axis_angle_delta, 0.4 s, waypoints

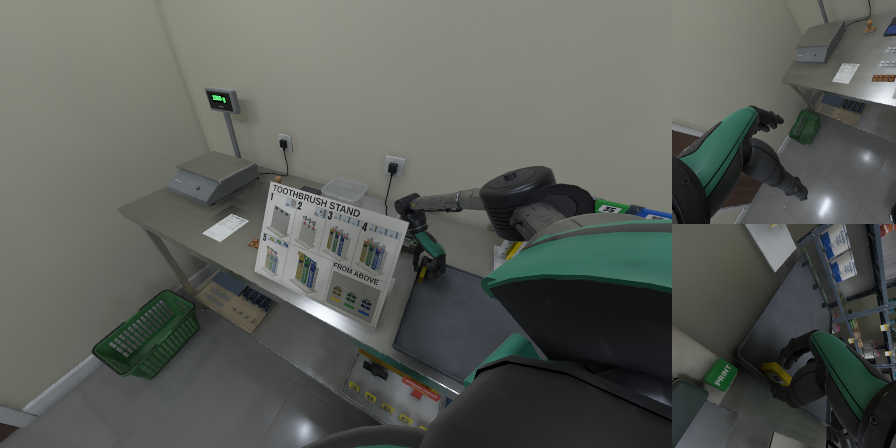R 329 -528 30, -16 30 -94, -88 -47 0, 29, tips 15 25 124, 24 69 125, 6 69 125, -10 41 66, -22 39 60. L 459 292 485, 0 1 -100, -100 0 0, 96, tips 15 12 123, 21 -106 124, 4 -106 125, -13 -107 122, -28 -104 102. Base. Head -31 39. Camera 75 -45 602, 66 -41 -63, -52 -85 0

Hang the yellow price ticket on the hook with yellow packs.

right position: 0.0 0.0 0.0; gripper: 2.0; thumb: 0.0 0.4 0.0; index: 0.0 -0.4 0.0; middle: 0.0 -0.5 0.0; ring: 0.0 0.0 0.0; little: 0.0 -0.1 0.0
left position: 0.0 0.0 0.0
base: 0.0 0.0 0.0
